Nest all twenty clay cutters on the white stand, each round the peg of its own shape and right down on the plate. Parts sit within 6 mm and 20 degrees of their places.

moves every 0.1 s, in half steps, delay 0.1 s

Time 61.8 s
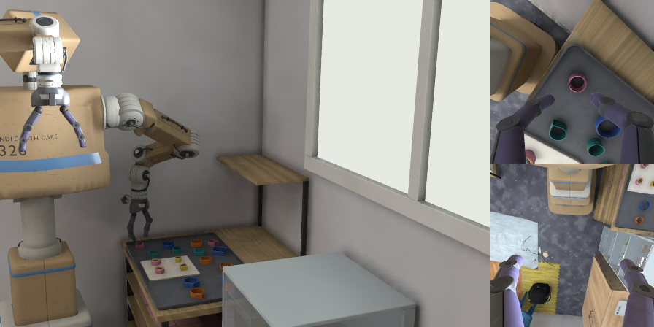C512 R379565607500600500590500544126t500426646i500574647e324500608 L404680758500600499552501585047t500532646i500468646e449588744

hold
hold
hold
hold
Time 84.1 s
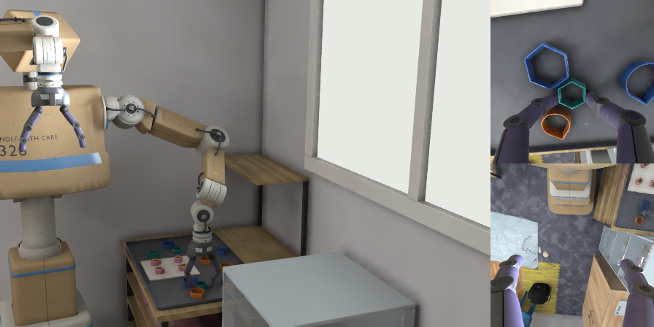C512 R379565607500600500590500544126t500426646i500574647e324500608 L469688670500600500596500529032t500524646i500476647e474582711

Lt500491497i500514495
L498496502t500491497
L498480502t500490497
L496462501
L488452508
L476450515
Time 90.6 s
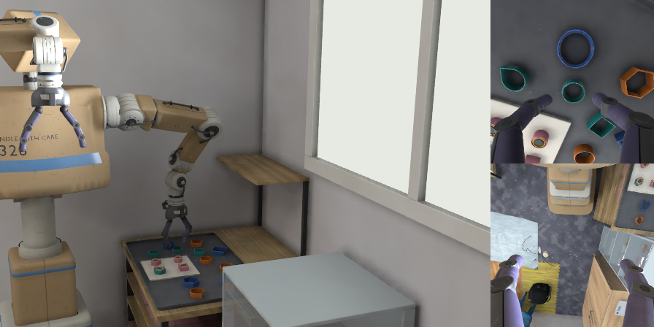C512 R379565607500600500590500544126t500426646i500574647e324500608 L440682749500600500572500569053t500535646i500465647e468568733

L498498500
L498500500t500495500i500505500
L498512500
L500524500i500505500
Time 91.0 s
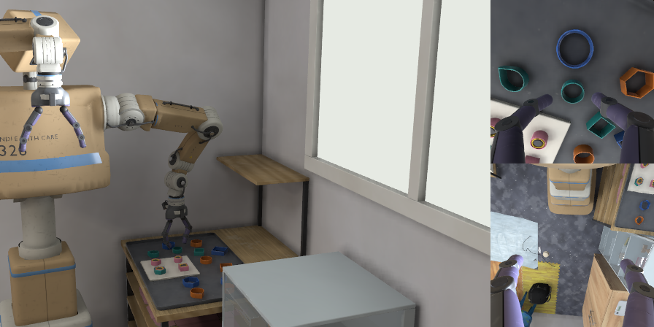C512 R379565607500600500590500544126t500426646i500574647e324500608 L440683749500600500572500569050t500533646i500467647e468568733

L500524500t500496500i500505500
L498516502t500496500i500505500
L498508502t500496500i500505500
Lt500496500i500505500
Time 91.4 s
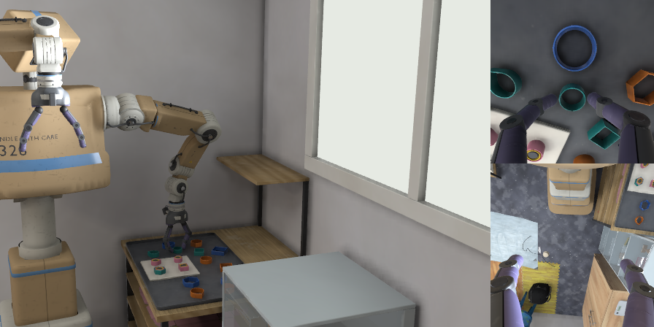C512 R379565607500600500590500544126t500426646i500574647e324500608 L440688749500600500572500569038t500528646i500473647e467571734

Lt500496500i500505500
Lt500499500i500501500
Lt500498499i500505498
L498494500t500494498i500510497
L498478500t500491498i500514496
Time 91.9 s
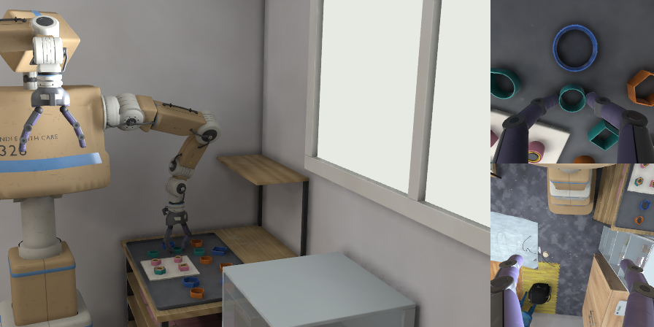C512 R379565607500600500590500544126t500426646i500574647e324500608 L440688749500600500572500569034t500526646i500476646e467572734

L498462500i500512497
L499452487500496500500t500491498i500512497
L500452469500492500500
L507468438500484500500
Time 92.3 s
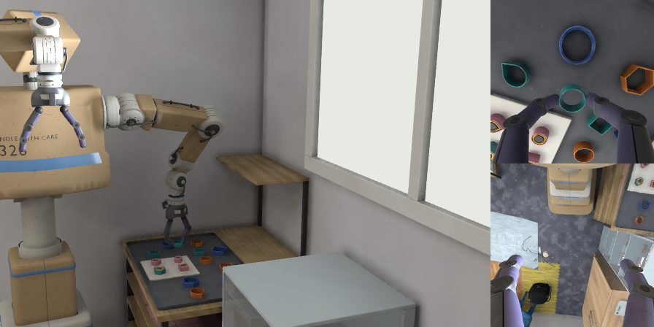C512 R379565607500600500590500544126t500426646i500574647e324500608 L440680747500600501571499571032t500525646i500476646e469567732

L511482410498476500500i500513496
L512496406498474500500
L510504414500476502500
L507512438500482502500
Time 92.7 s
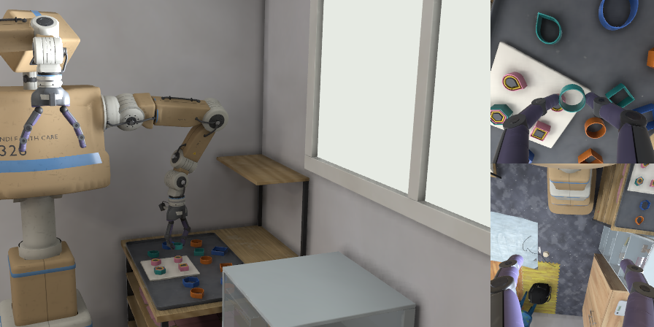C512 R379565607500600500590500544126t500426646i500574647e324500608 L443678728501600500558500582032t500525646i500476646e473560727

L503516464500490500500
L499510484
L499502496
hold
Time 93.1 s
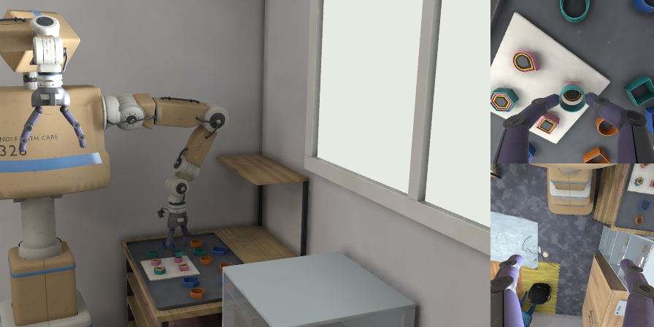C512 R379565607500600500590500544126t500426646i500574647e324500608 L444681721500600500552500585032t500525646i500476646e473561727

hold
hold
L498500502
L498504502
L498508502
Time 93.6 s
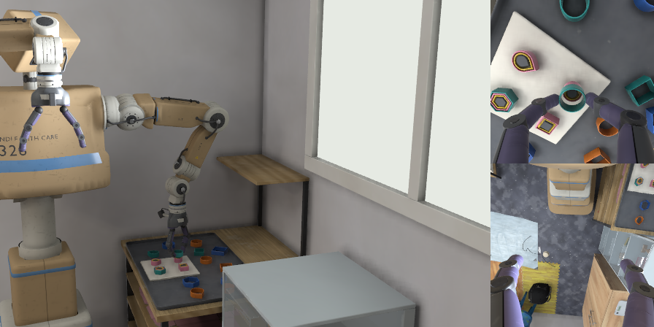C512 R379565607500600500590500544126t500426646i500574647e324500608 L444681721500600500552500585032t500525646i500476646e473562727

L496508501
L498508500
L498508500
L498506502
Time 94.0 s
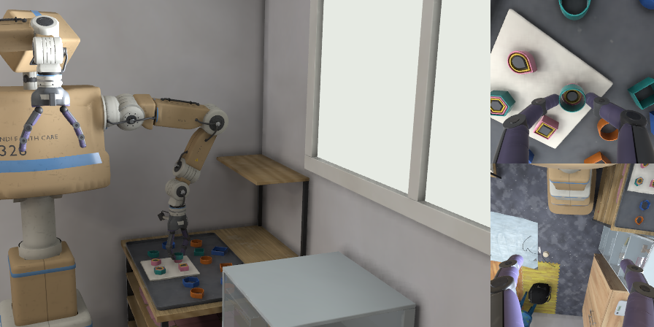C512 R379565607500600500590500544126t500426646i500574647e324500608 L444684721500600500552500585032t500525646i500476646e473564727

L498506502
L498508502
L498508502
hold
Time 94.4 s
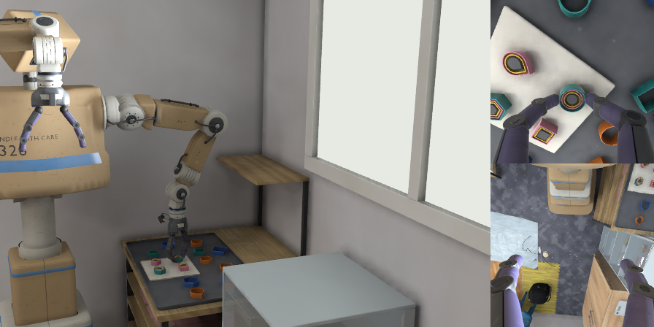C512 R379565607500600500590500544126t500426646i500574647e324500608 L444686721500600500552500585032t500525646i500476646e472566728

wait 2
L498498500500498500500t500496499i500506499
Lt500499500i500501500
Lt500502500i500498500
Lt500504500i500496500
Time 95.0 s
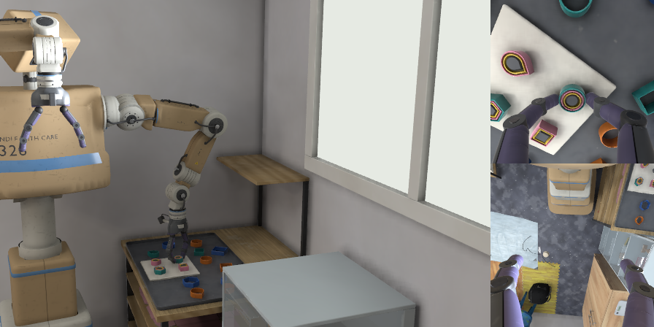C512 R379565607500600500590500544126t500426646i500574647e324500608 L444686721500600500552500586033t500525646i500476647e472566728

L498496502t500510500i500490500
L498492502t500510500i500490500
L496478501t500506500i500493500
L498464502
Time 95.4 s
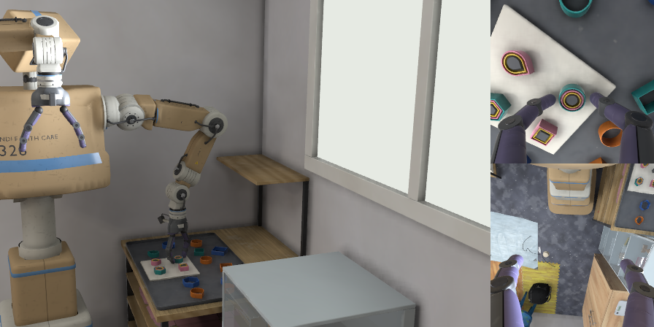C512 R379565607500600500590500544126t500426646i500574647e324500608 L444686721500600500552500586049t500534646i500468647e472566728

L507460514500492500500
L517464528500480500500
L534474552500462500500
L551488576500446500500
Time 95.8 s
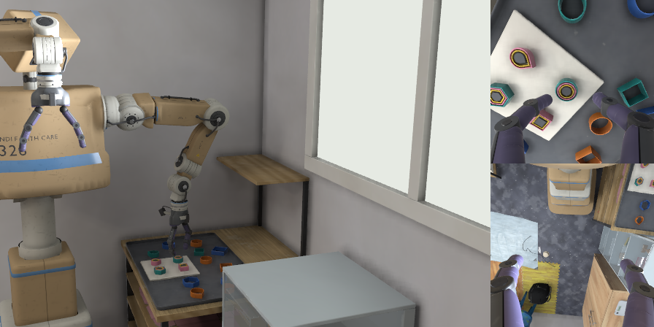C512 R379565607500600500590500544126t500426646i500574647e324500608 L446678724500600500545500589054t500536646i500465647e474558726

L555500581498442500500
L548508571498448500500
L536520553500460500500
L520526533500476500500
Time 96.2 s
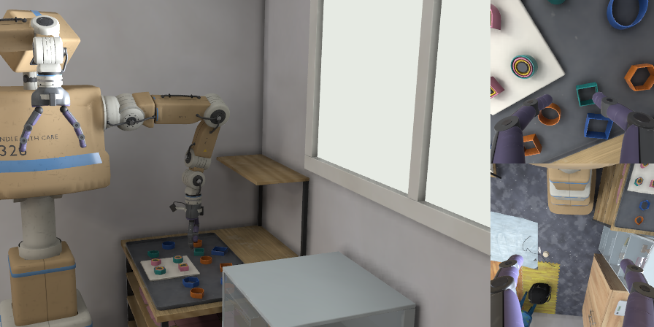C512 R379565607500600500590500544126t500426646i500574647e324500608 L457678740499600500507500600054t500535646i500465647e474556726

L507516514500490498500
hold
hold
hold
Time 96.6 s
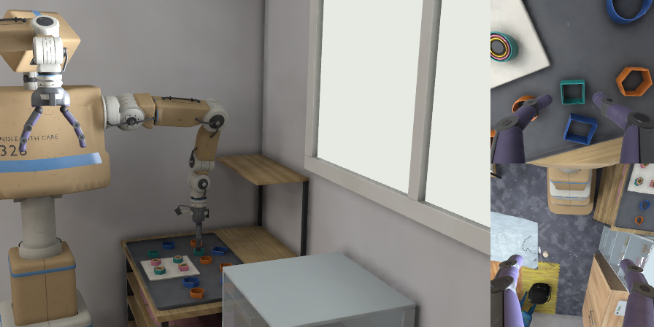C512 R379565607500600500590500544126t500426646i500574647e324500608 L460682744500600500495500600054t500535646i500465647e473560728

L500512502t500495500i500505500
L500524502
L498524502t500495500i500505500
L498516502t500495500i500505500
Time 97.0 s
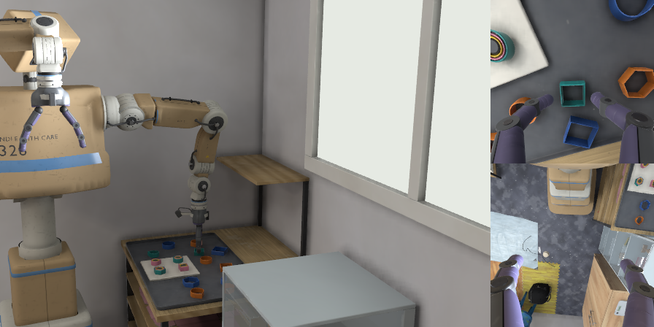C512 R379565607500600500590500544126t500426646i500574647e324500608 L460685744500600500496500600048t500532646i500468647e472563728

L498508500t500495500i500505500
Lt500495500i500505500
Lt500495500i500505500
Lt500495500i500505500
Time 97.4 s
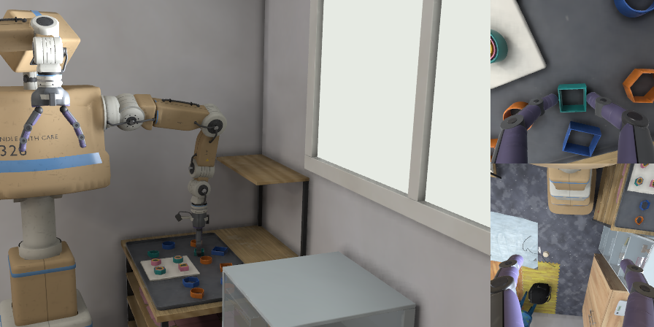C512 R379565607500600500590500544126t500426646i500574647e324500608 L461688744500600500496500600036t500526646i500474647e471565729

Lt500499500i500501500
L498494502t500496499i500506498
L498478502t500493497i500511496
L496462499t500491497i500514496
